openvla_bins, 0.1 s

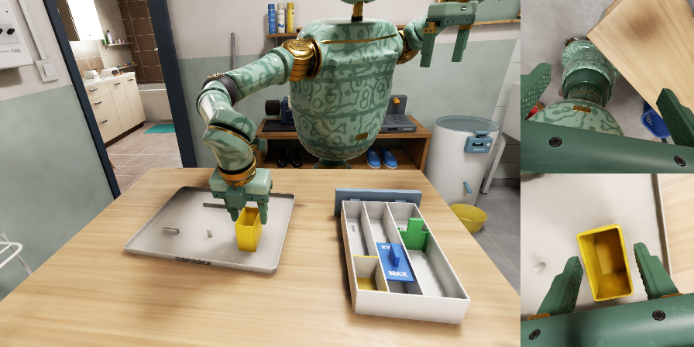R -24 91 598, 13 74 66, 97 6 -25, 54. L 450 -283 689, 7 89 45, -89 26 -37, 110. Base. Camera 424, -7 -89 -45

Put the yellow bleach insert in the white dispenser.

128 128 127 128 128 128 19 128 128 128 128 128 128 255 128 128 128
